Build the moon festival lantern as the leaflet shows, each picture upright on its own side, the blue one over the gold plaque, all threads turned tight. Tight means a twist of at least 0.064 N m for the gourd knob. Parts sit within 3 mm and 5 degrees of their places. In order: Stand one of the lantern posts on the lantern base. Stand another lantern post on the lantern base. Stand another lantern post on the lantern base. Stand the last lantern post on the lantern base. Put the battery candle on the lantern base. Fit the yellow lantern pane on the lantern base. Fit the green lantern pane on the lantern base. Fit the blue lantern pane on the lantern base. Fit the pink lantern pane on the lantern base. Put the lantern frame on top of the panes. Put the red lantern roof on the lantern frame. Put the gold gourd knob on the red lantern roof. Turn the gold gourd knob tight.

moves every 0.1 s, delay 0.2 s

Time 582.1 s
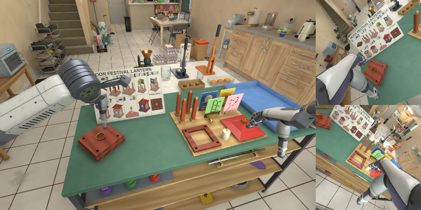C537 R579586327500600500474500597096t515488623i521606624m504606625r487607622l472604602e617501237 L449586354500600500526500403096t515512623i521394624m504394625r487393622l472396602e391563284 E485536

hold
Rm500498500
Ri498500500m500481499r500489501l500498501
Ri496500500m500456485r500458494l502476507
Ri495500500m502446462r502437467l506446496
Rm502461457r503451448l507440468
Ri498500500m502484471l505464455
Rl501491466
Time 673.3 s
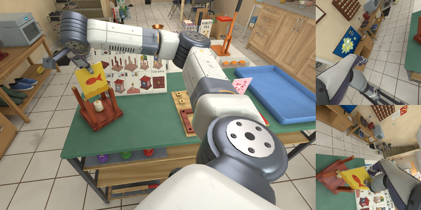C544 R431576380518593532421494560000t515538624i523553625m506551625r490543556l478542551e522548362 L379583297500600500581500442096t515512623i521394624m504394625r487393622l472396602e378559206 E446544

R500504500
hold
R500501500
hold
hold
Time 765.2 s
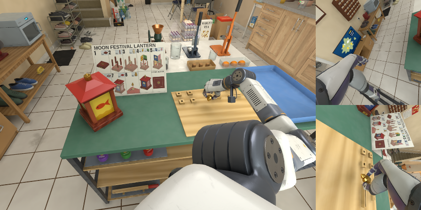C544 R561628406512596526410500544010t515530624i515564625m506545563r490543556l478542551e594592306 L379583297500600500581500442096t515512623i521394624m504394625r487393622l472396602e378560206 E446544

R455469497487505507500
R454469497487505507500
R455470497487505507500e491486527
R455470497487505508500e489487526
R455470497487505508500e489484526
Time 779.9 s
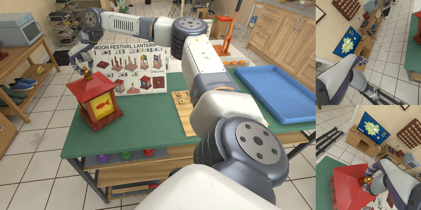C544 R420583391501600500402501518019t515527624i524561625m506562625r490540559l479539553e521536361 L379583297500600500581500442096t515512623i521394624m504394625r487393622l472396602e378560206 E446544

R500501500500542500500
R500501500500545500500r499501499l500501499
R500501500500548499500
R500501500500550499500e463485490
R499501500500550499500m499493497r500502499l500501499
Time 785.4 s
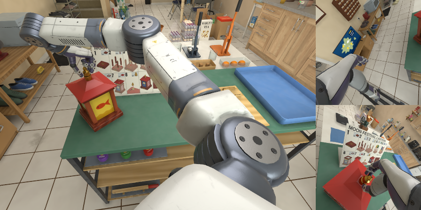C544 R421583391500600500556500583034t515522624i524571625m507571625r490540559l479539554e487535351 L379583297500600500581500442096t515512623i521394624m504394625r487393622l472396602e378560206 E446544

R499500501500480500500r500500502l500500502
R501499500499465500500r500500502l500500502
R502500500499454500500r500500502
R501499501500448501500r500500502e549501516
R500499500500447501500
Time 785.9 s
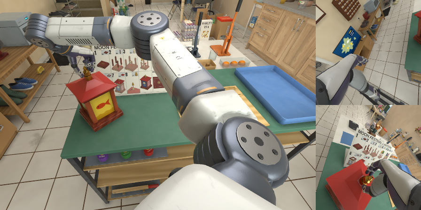C544 R421584391501600499522501597035t515522624i523572625m506572625r490540564l479539559e500534357 L379583297500600500581500442096t515512623i521394624m504394625r487393622l472396602e378560206 E446544

R500500499499447501500
R500500499499448501500e536510507
R500500500500450501500
R500499501500453501500
R500500501499456501500
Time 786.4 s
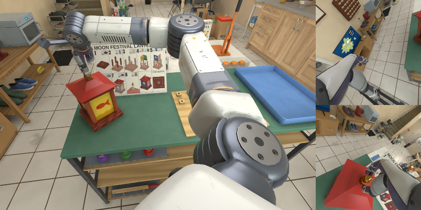C544 R421583391502600500432501574035t515522624i523572625m506572625r490540566l479539559e520538361 L379583297500600500581500442096t515512623i521394624m504394625r487393622l472396602e378560206 E446544

R499500501499456501500
R499500501499457501500
R499500500500456501500
R500500500500455500500
R500500500500457500500t500506500i500495500m500495500
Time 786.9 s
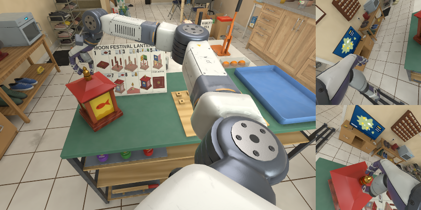C544 R421583391501600500400501501035t515522624i523572625m506572625r490540566l479539559e517545361 L379583297500600500581500442096t515512623i521394624m504394625r487393622l472396602e378560206 E446544

R499500499500470500500t500512500i500488500m500489500
R499500499500487500500t500511500i500489500m500489500
R501500500500511500500t500501499i500501500m500501500
R501501501500531500500t500505498i500502499m500503499r500500499l500500499
R502501501500542500500t501511496i499499498m500500498r500500497l500500497
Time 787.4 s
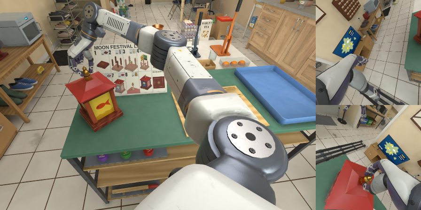C544 R420583391500600500412500453021t515528625i524563626m506563625r490540566l479539559e507546360 L379583297500600500581500442096t515512623i521394624m504394625r487393622l472396602e378560206 E446544

R500500500500544500500t502512496i499496498m500497498l501500497
R499499499501544500500t502511497i499493498m500494498r500500497e525487501
R498499499501545500500i499492499m500495499r500500497l501501498
R499499499500545500500l500500498
R499499499500547501500r500500497l500500498e493495499
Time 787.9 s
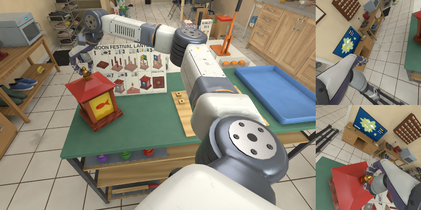C544 R421584391501600500404501527019t515532623i524566625m506565624r491540562l479539556e522542362 L379583297500600500581500442096t515512623i521394624m504394625r487393622l472396602e378560206 E446544

R499500500500548500500t502511497i499493498m500496499l500500498
R499500500500551500500t502512497m500495499r499501497l500501498
R499500500500555499500
R499500500500556499500
R499500500500556499500t502511497r500501499l500501499e449492486
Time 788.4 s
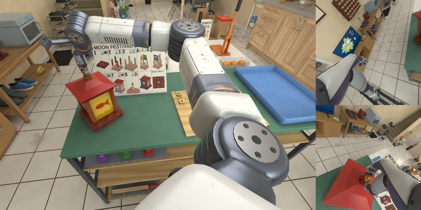C544 R420583391500600499470501595019t514531624i524565625m506564625r490541558l479540553e511539360 L379583297500600500581500442096t515512623i521394624m504394625r487393622l472396602e378560206 E446544

R500500500500552499500t501505499i500497499m500498499
R501500500500547499500t500499500i500501500m500501500r500500501l500500501e454498482
R501501500500531499500t500498500i500503500m500503500r500499501l500499501
R500500499500513499500t500496500i500505500m500505500
Rt501494500i500506500m500506500r500500502l500500502
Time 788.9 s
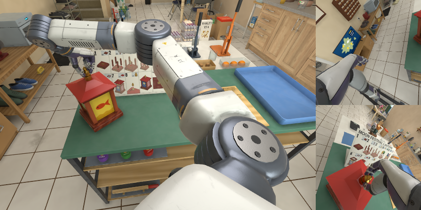C544 R420584391499600500549501587021t514529624i524566625m506565625r490541558l478541552e489538353 L379584297500600500581500442096t515512623i521394624m504394625r487393622l472396602e378560206 E446544

Rt501494500i500504500r500500504l500500503
R501501500l500500503
Rl500500503
R500501500500495499500r500500502
R500500500500481499500r500500502
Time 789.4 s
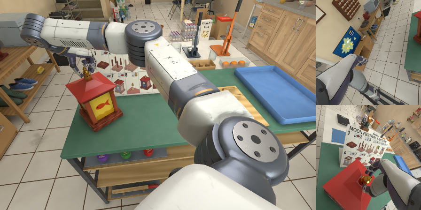C544 R421584391500600500554500584035t515522624i524572625m506571625r490541562l478540556e488538352 L379583297500600500581500442096t515512623i521394624m504394625r487393622l472396602e378560206 E446544

R500499500499466500500r500500502l501500501e533496513
R501499500499454501500r500500502
R501499500499448501500r500500502
R501500500500447501500l500499501e548503512
R500500500500446500500
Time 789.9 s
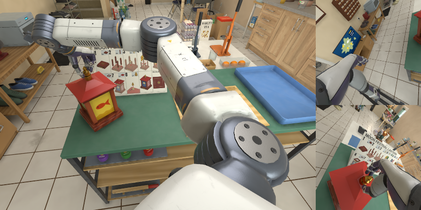C544 R420583391501600499502501600035t515522624i524572625m506571625r490541565l479540558e505538359 L379583297500600500581500442096t515512623i521394624m504394625r487393622l472396602e378560206 E446544

R500500500499447500500
R500499500499449501500l501499501
R500499501499451502500
R500499501499454502500
R499500501500455501500e496507500
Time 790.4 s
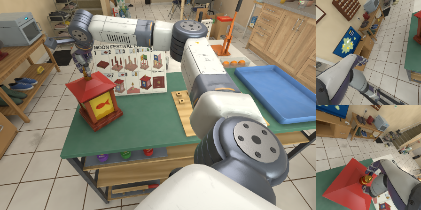C544 R421583391502600500419502558035t515522624i524572625m506571625r490541566l479539559e521542362 L379583297500600500581500442096t515512623i521394624m504394625r487393622l472396602e378560206 E446544

R499500500500455501500
R499499500499455501500
R500500500499455500500
R500500500500459500500t500509500i500491500m500492500
R499500499500474501500t500511500i500489500m500489500
